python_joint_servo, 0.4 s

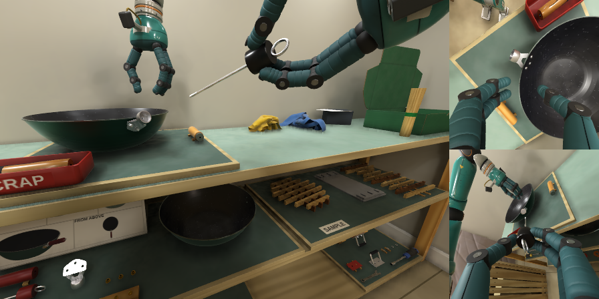R joints 149 56 -124 133 -48 -25 -63, 403 107 986, 18 93 -32, 56 -36 -74, 18, tips 0 -17 145, 12 18 146, -12 17 146. L joints 126 90 -93 86 -72 99 124, 504 426 956, -13 3 -99, -21 97 6, 43, tips 0 31 146, 12 -30 147, -12 -29 147. Torso joints 374. Base. Camera 177 43 942, 85 44 -30, 46 -89 0
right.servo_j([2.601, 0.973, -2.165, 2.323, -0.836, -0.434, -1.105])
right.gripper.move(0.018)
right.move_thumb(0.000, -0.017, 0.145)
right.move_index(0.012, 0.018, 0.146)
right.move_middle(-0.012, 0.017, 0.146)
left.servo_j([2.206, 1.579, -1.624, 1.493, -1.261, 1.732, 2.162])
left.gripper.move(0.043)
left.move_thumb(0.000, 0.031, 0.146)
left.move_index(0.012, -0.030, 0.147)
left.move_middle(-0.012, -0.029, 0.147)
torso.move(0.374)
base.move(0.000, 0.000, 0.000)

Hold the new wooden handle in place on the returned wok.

right.servo_j([2.599, 0.974, -2.164, 2.323, -0.838, -0.433, -1.104])
right.gripper.move(0.002)
right.move_thumb(0.000, 0.017, 0.126)
right.move_index(0.012, -0.013, 0.128)
right.move_middle(-0.012, -0.012, 0.131)
left.servo_j([2.173, 1.299, -1.604, 1.073, -1.276, 1.704, 2.300])
left.move_index(0.012, -0.029, 0.147)
